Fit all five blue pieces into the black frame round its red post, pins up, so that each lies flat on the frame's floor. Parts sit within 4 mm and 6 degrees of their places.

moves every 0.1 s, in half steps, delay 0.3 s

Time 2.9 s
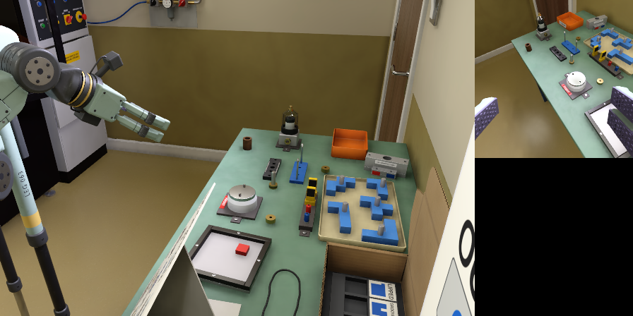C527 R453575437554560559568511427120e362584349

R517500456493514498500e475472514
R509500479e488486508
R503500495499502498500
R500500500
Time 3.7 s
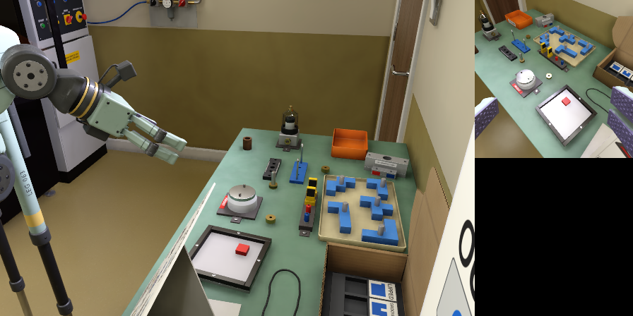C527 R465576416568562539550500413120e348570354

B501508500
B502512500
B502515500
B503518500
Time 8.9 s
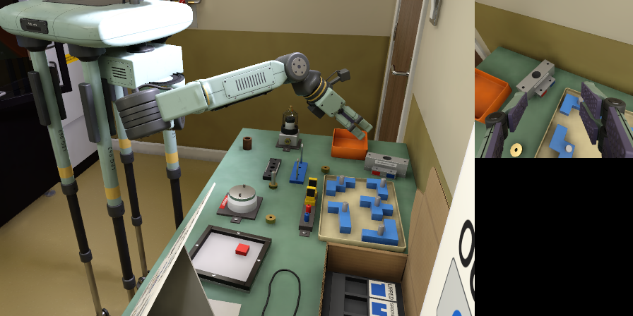C527 R577605494575565513516501401060e449575447

R546554468498518501500
R533542477500514500500
R518522487500508500500
hold
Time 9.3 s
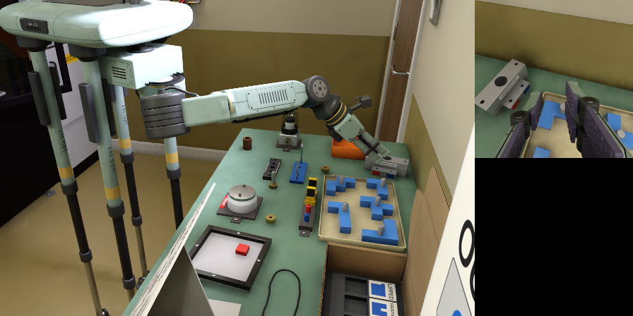C527 R589620486575566501501500400024e460577448

hold
hold
R503518495
R503536492
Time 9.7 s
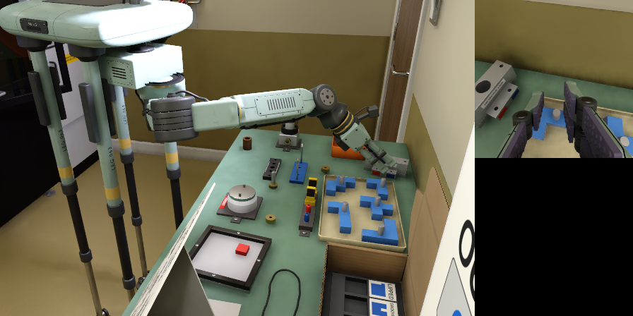C527 R593624484575567497496500400024e465579448

R503546495500502500500
R500544497
R500536500
R500526500
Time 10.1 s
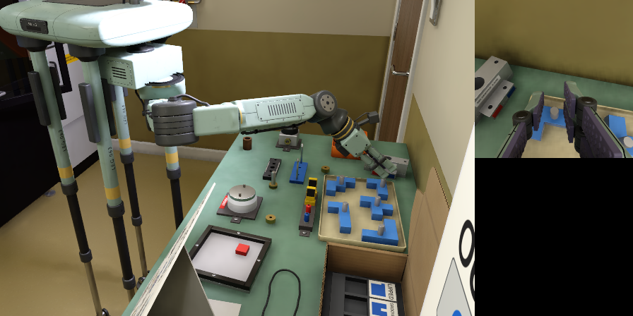C527 R593628483575567497496500400024e465581448

R500514500
hold
hold
hold
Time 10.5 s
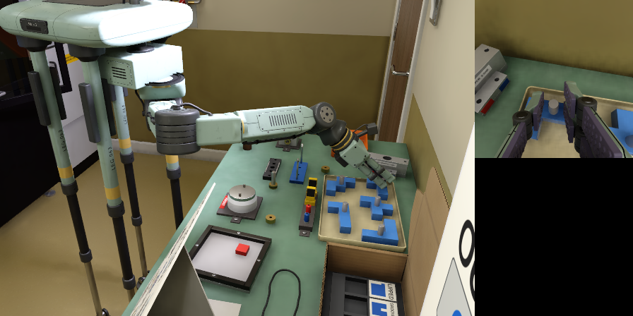C527 R593635483575566496495500400024e466585447

R500500500500500500476
hold
hold
hold
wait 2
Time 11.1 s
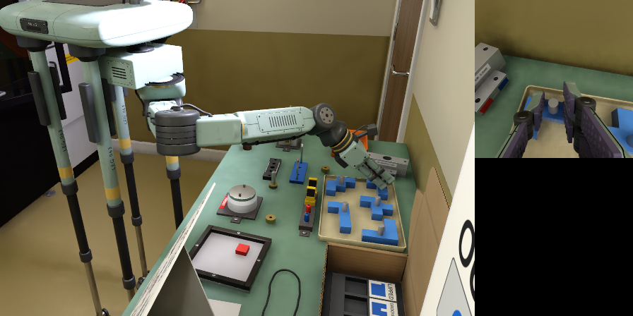C527 R593636483575566496495500400020e466586447

hold
hold
R500484500
R500456500
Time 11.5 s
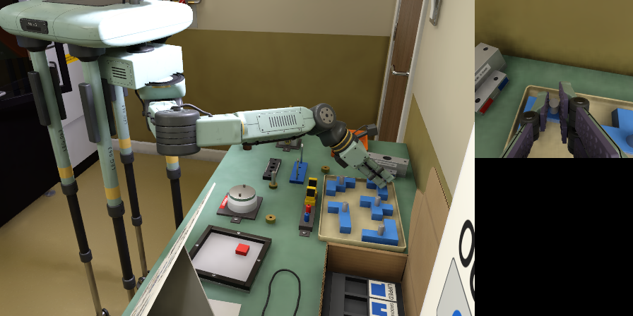C527 R593636483575566496495500400012e466586447

R488430492
R469414476e457450505
R448418461500502500500
R431432448e417492490
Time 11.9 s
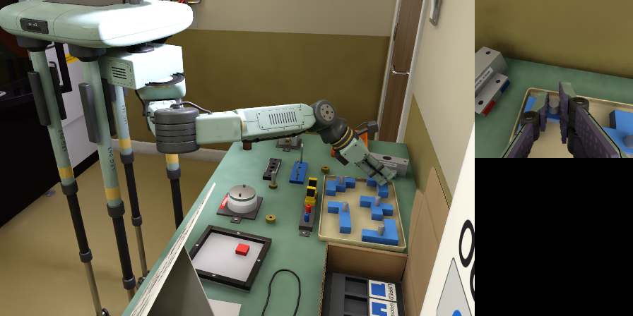C527 R593632483575566496495500400012e465584447

R418446439500502500500e408526482
R414460434500502500500
R409466431500504500500
R408472434
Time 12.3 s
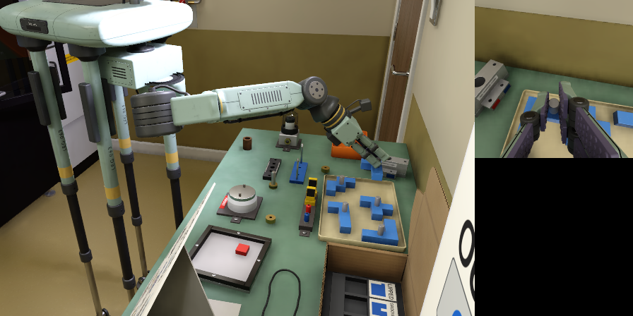C527 R583615475575566495494500400012e453576447

R410480432501504502500
R409486431
R403492430500504500500
R404500435500504500500
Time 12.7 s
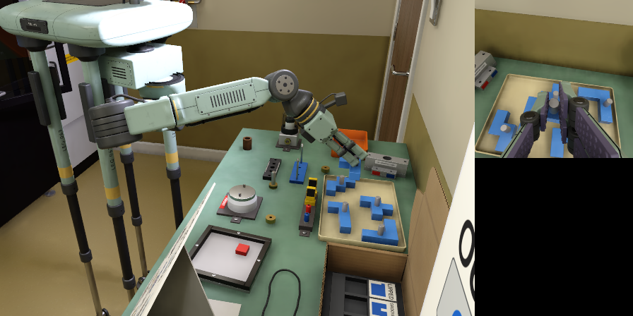C527 R564607461575566494492500400012e431581446

R403508433500504500500
R406514433500504500500
R404518432500504500500
R405522436501504502500
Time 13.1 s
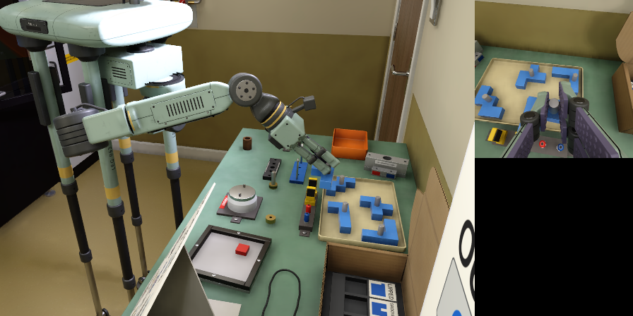C527 R545605448575566492489500401012e411587449

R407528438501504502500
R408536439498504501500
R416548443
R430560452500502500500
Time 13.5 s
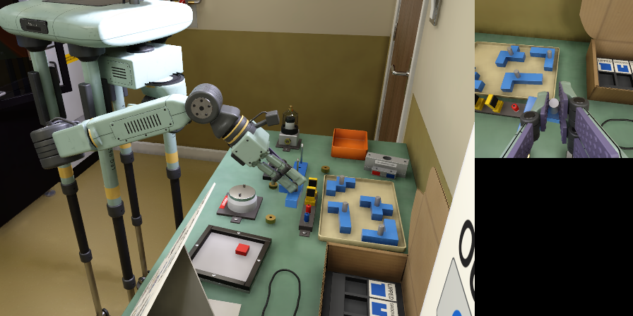C527 R525609434574566490486500401012e395598456

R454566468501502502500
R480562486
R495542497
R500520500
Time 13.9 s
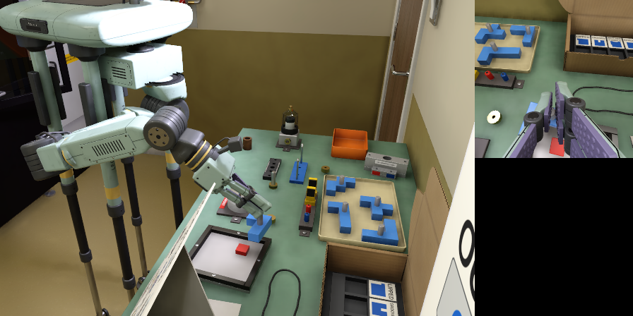C527 R507619422574566488485500401000e384609463

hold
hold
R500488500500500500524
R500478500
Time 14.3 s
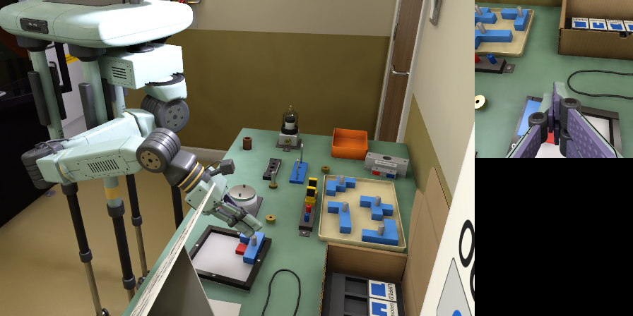C527 R504628420574566488484500401000e382615465

R500482500
hold
hold
hold
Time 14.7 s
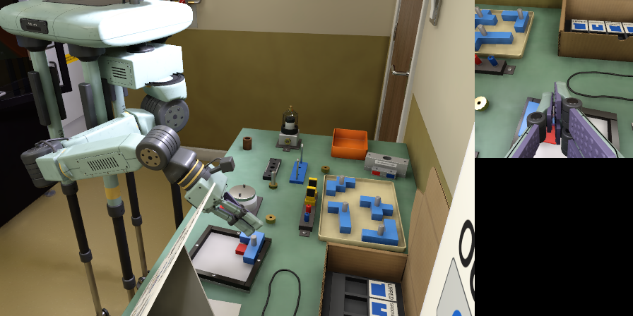C527 R504625420574566488484500401004e382614465

hold
hold
R499504498506500498500
R497506497512500495500
R499510496516500494500
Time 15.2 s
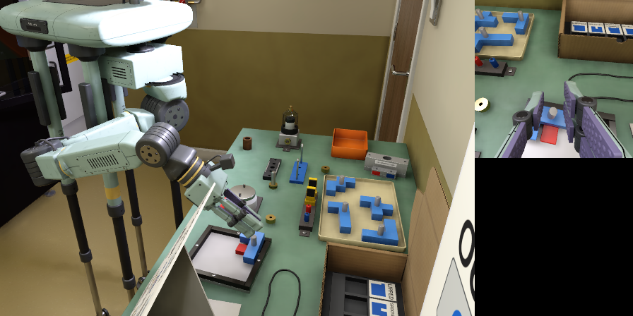C527 R504625420574566488484500401024e382613465

R500512497519500494500
R500522500515500495500
R501532502507500496500
R501532502
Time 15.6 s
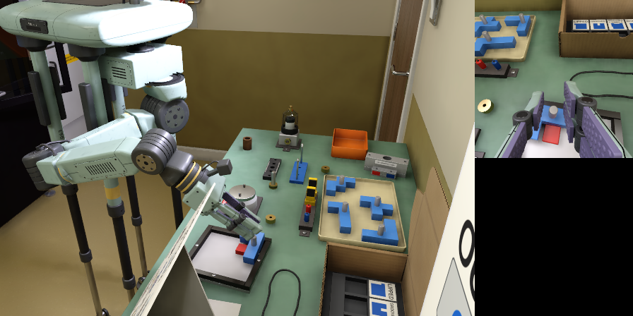C527 R504626419576565494484509402024e382616465

R501524504
R500514503
hold
hold
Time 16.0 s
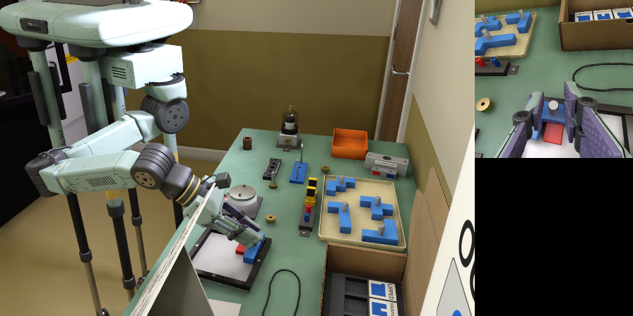C527 R504632420577563497484515402024e383621465

hold
R500500500501500502476
hold
hold
hold
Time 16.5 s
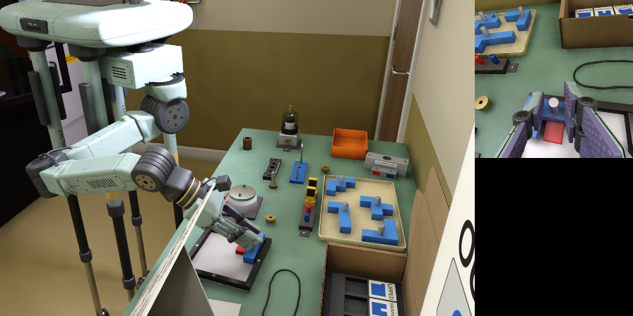C527 R504633420577563497484515402024e383622466

hold
hold
hold
hold
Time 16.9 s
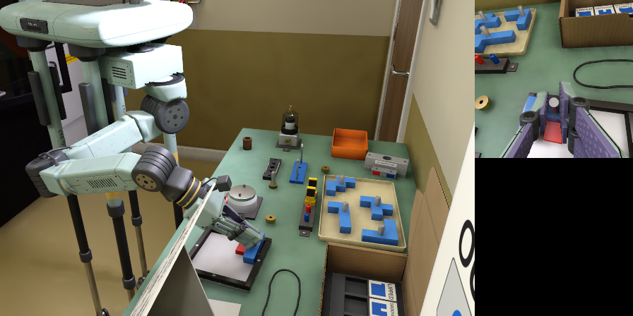C527 R504633420577564497484515402012e383621465

R500498500497500500500
R501494502496500501500
R501490502490500504500
R501488502485500505500
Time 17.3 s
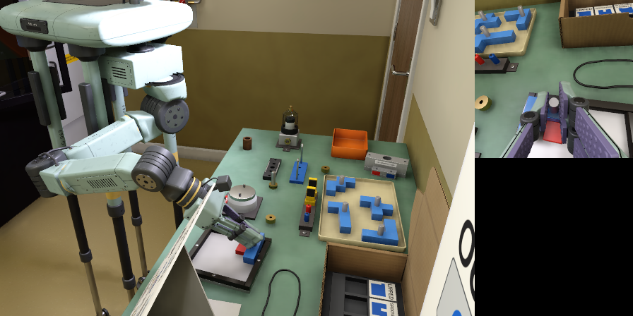C527 R504633420577564497484515402012e383621465

R501488502483500504500
R500490500484500506500
R501494502488502505500
hold
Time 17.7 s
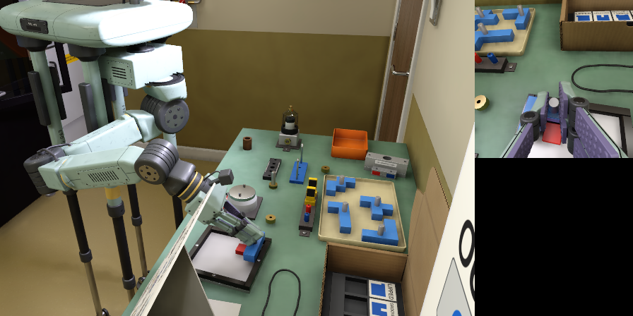C527 R505631420575565492484506402012e382619466

R500500500499500498500
hold
hold
R498502501
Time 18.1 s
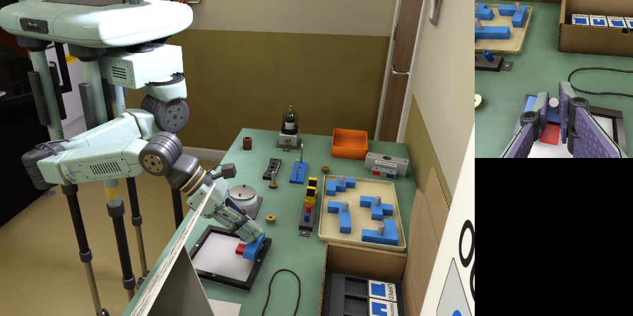C527 R505630420574566487483499401012e381616466

R498506501
R500510500
R500510500
R500510500
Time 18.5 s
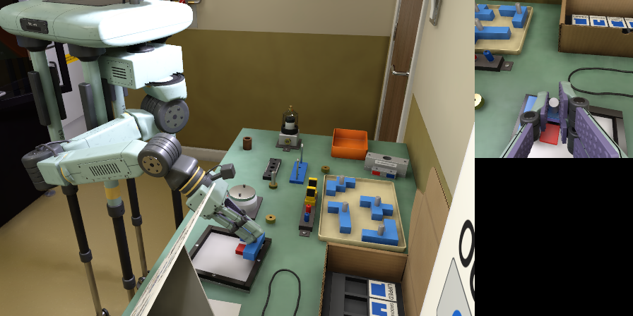C527 R505631420574566487483499401012e381617466

R500510500
R500512500
R500512500
R500508500
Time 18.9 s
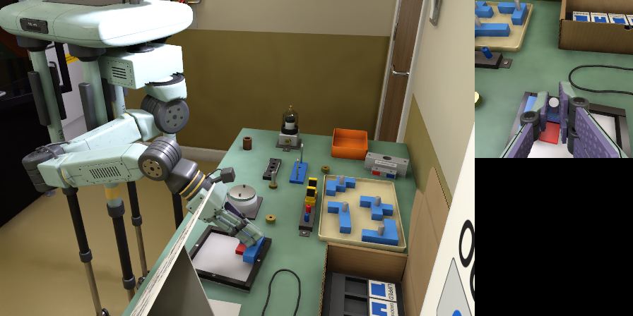C527 R505633420574566487483499401012e381618466

R500504500
hold
hold
R500500500
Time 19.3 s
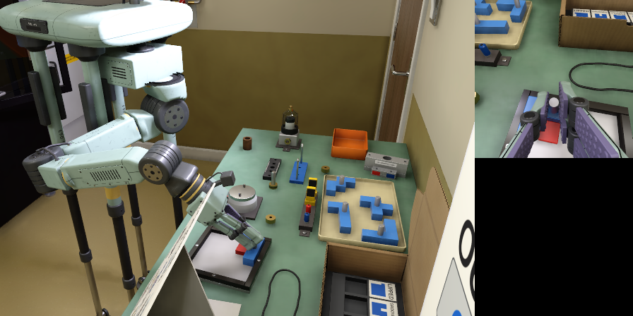C527 R505634420574566487483499401012e381619467

hold
hold
hold
R500500500500500500512
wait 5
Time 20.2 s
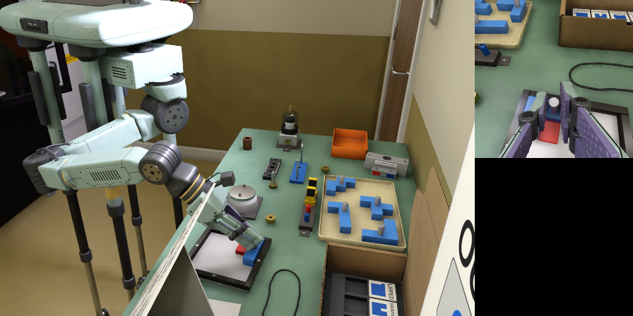C527 R505635420574566487483499401018e381619467

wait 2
R504474502501498502500
R512448508501494502500
R537434521500484500500
R561434531500472500500
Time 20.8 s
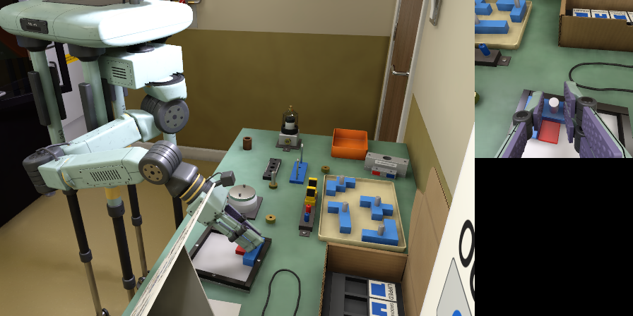C527 R505634420574566487483500401024e381619467

R582444540500466500500
R592456545500462500500
R597468548500462500500
R600476551500462500500
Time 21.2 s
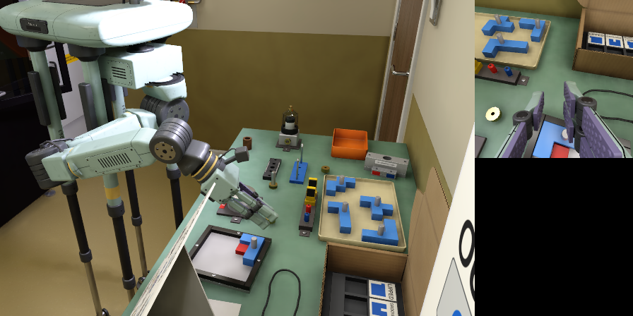C527 R514620425575566498498500400024e387612460

R599484557500462500500
R596490560499462498500
R592502561500462500500
R588516562500462500500
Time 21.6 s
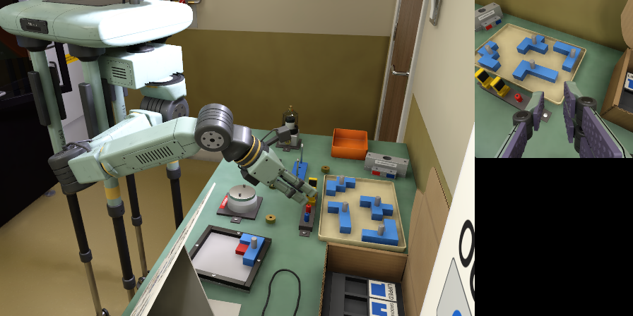C527 R534614436572567519525500403024e407608449

R575542554500468500500
R561560543500474500500
R539560527500484500500
R524548516500490500500
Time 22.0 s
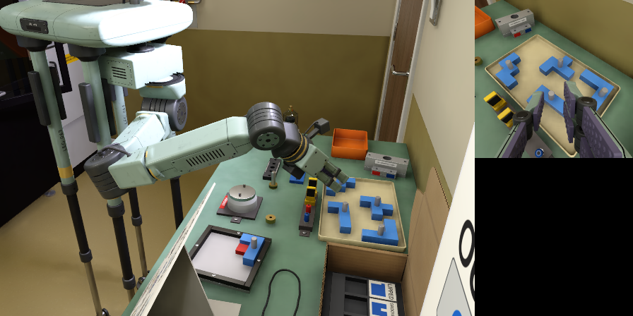C527 R553616449564567538551500414024e429607442

R511528506
R504510502
hold
hold
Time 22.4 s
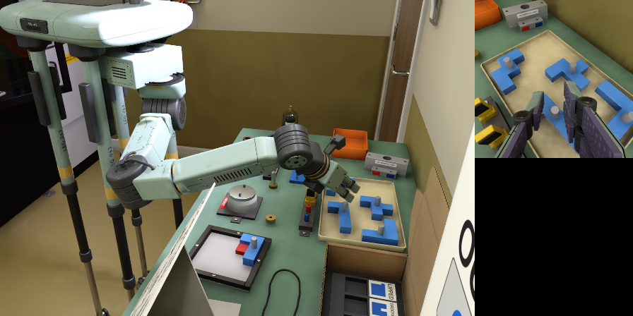C527 R561627454558567545561501421024e440613441

R499520498
R500538497
R502542499
R501530502500500497500
R500516500
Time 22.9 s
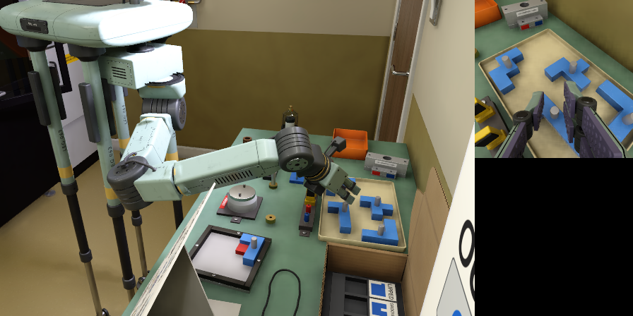C527 R561629454559567545561500421024e440615442

hold
hold
hold
R501500502500500500476
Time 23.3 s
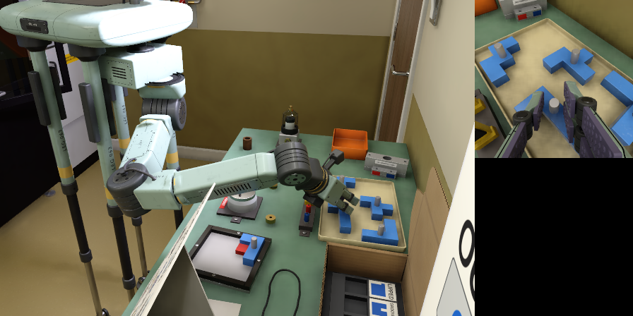C527 R561636454560567545561500421024e439619442

hold
hold
hold
hold
hold
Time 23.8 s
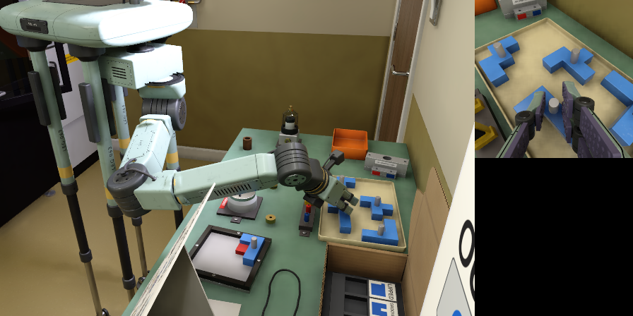C527 R562636454560567545561500420017e439619442

hold
hold
R499484498
R499456498
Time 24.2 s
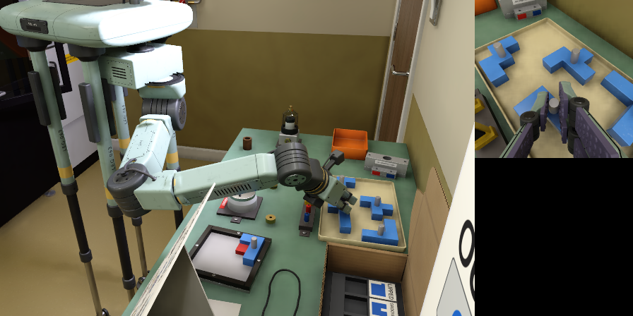C527 R562636454560567545561499421012e439619442

R499426498500502500500
R497404497
R492392491500506500500
R486390483500512500500
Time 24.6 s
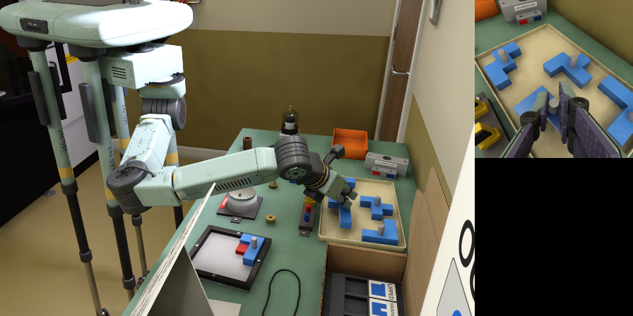C527 R561630454559567545561500420012e440617442

R475400471500520500500
R463414458500528500500
R453438448502536499500
R449466447502538499500
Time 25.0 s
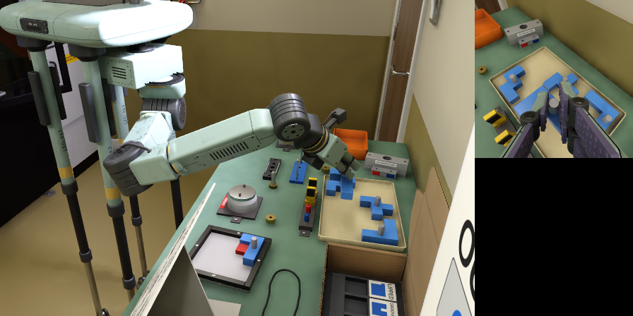C527 R559608451562567541555499417012e440605441

R449488447500538500500
R447502445500538500500
R444510448500538500500
R441514447500538500500
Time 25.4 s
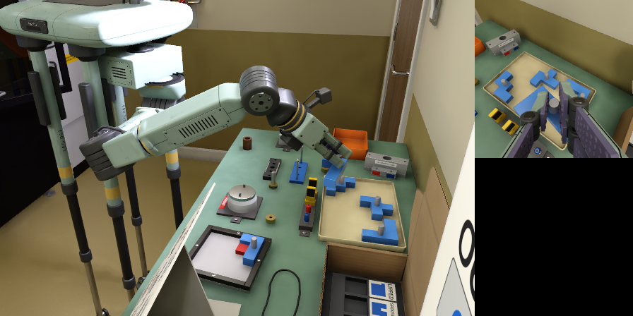C527 R549597441571566524532500405012e428596443

R439516447500538500500
R437518451500538500500
R433518452500540500500e426482537
R428514456500538500500
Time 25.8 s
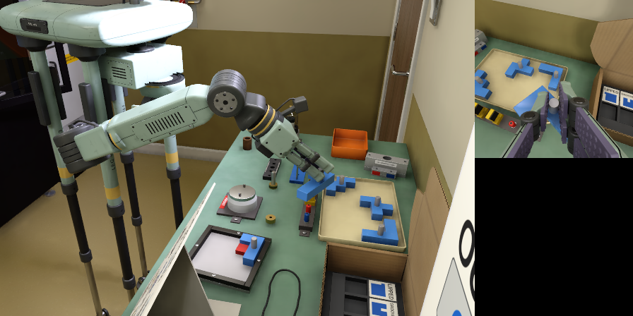C527 R538599429575566503505500400012e413595447

R428514459501538502500
R429516464501538502500
R433518468498538501500
R433518471498540501500
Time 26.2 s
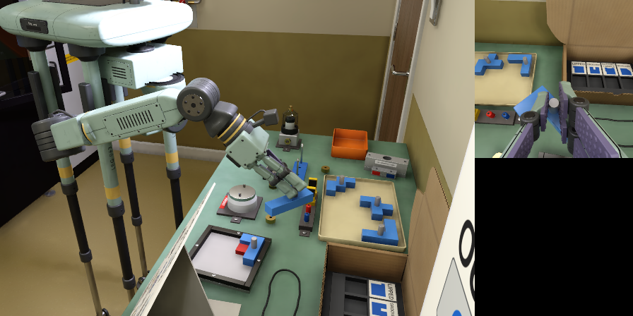C527 R523603420573566482476500403012e398592454

R439518476500538500500
R446520478500538500500
R453524480501538502500
R457526481501540502500
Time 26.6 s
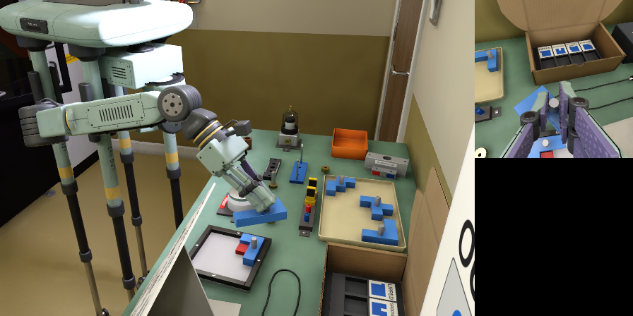C527 R509606413565566462450499413012e387588463

R462530483500540500500
R466534485500538500500
R470542486500538500500
R474550488500536500500
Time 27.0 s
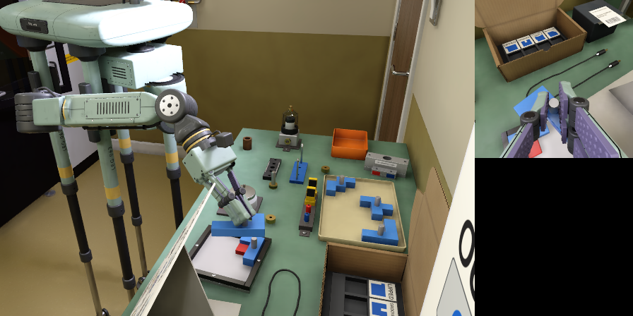C527 R499612409551567446428500431012e382583469

R482556492500526500500
R492556497501514502500
R497540500
R498522501
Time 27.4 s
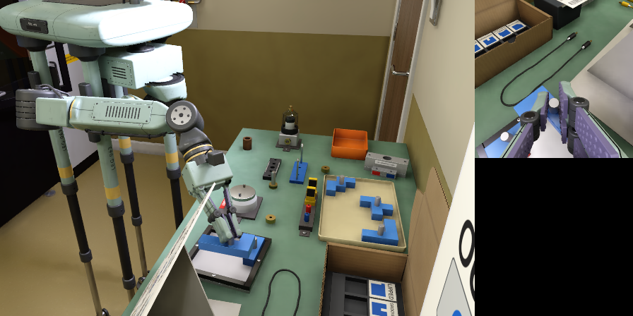C527 R493621406536566434412500452012e383580469

hold
hold
hold
R500500500
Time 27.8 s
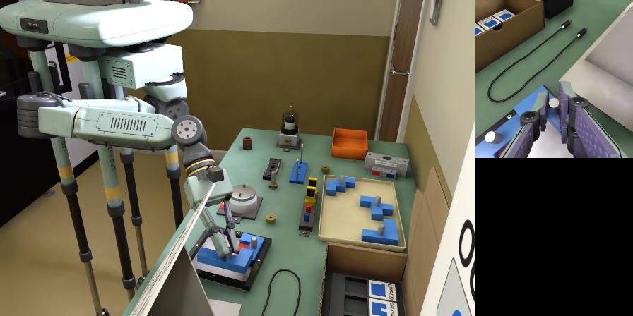C527 R492628405533567433411500455012e384584467

R500502500
R500506500499502498500
R500510500
R500510500
R500510500
R500510500
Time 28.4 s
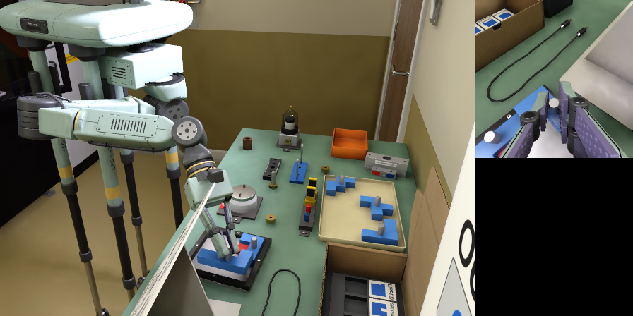C527 R492629405533566433410500456012e384584466

R500510500
R500510500
R500512500
R502510499500498500500
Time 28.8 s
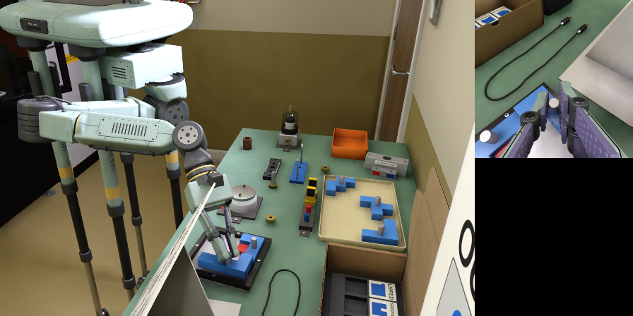C527 R492632405533566433410500456012e384586466

R502510499
R500508500
hold
hold
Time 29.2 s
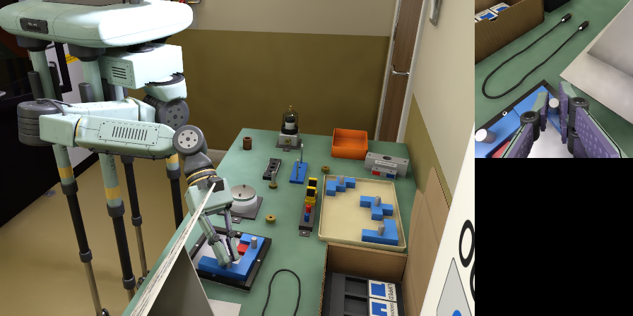C527 R493634405533566433411500455012e384587466

R500500500500500500512
hold
hold
hold
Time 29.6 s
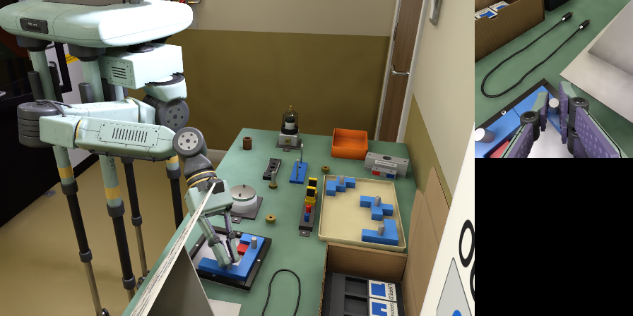C527 R493635405534566433411500455012e384588465

hold
hold
R503474503
R508446509501498502500e504462507
R526432527501490502500e511452506
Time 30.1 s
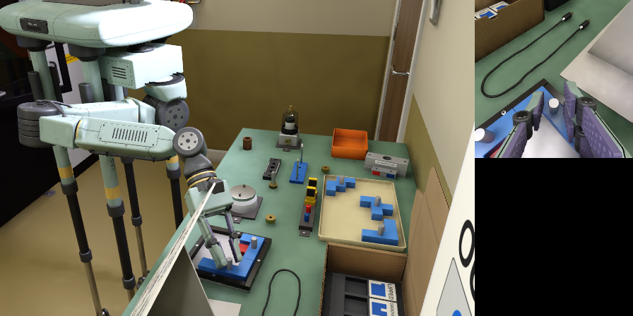C527 R493635405534566433411500455024e384588465

R546436547504482502500
R566448564505476503500
R573462572505472503500
R578474578507468505500
